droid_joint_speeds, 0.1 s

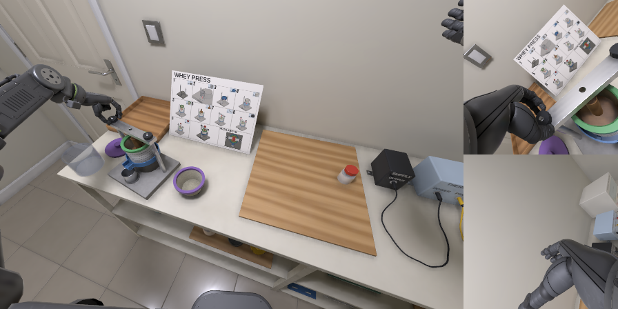R joints 0 124 25 128 -129 63 14, 518 -311 1444, 96 29 0, 28 -90 -33, 81, tips 13 -10 103, 18 89 104, 3 90 105, -11 90 102, -24 88 86. L joints 86 56 -87 49 112 -59 -42, 632 458 1087, 0 0 -100, -89 46 0, 28, tips 16 -21 104, 20 -61 105, 4 -61 105, -8 -33 50, -18 -33 45. Torso joints 826. Base. Camera 131 4 1493, 66 3 -75, 5 -100 0

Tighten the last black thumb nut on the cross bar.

[0.01, -0.01, 0.00, 0.00, 0.00, 0.00, 0.00, 0.00, 0.000, 0.000, 0.000, 0.000, 0.000, 0.000, 0.000, 0.000, 0.000, 0.000, 0.000, 0.000, 0.000, 0.000, 0.000, 0.00, 0.11, -0.03, 0.21, -0.08, 0.14, 0.22, 0.64, 0.000, 0.000, 0.000, 0.000, 0.000, 0.000, 0.000, 0.000, 0.000, 0.000, 0.000, 0.000, 0.000, 0.000, 0.000, 0.000, 0.000, 0.000, 0.00]
